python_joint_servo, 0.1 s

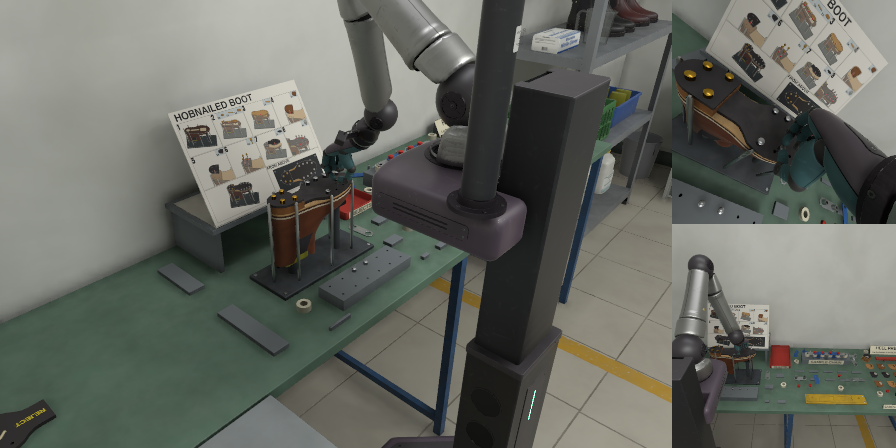R joints -1 52 -23 126 -34 -42 28, 462 -88 236, 4 0 -100, 100 0 4, 1, tips 17 34 106, 18 57 108, 7 44 67, -10 41 60, -22 40 54. Torso joints 940. Base. Camera -424 847 846, 60 -63 -49, -73 -69 0
arm.servo_j([-0.023, 0.908, -0.400, 2.193, -0.597, -0.740, 0.491])
arm.gripper.move(0.001)
arm.move_thumb(0.017, 0.034, 0.106)
arm.move_index(0.018, 0.057, 0.108)
arm.move_middle(0.007, 0.044, 0.067)
arm.move_ring(-0.010, 0.041, 0.060)
arm.move_little(-0.022, 0.040, 0.054)
torso.move(0.940)
base.move(0.000, 0.000, 0.000)

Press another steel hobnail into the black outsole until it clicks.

arm.servo_j([-0.022, 0.927, -0.397, 2.186, -0.586, -0.751, 0.486])
arm.gripper.move(0.000)
arm.move_thumb(0.017, 0.035, 0.105)
arm.move_index(0.019, 0.055, 0.106)
arm.move_ring(-0.011, 0.041, 0.060)
arm.move_little(-0.021, 0.040, 0.054)
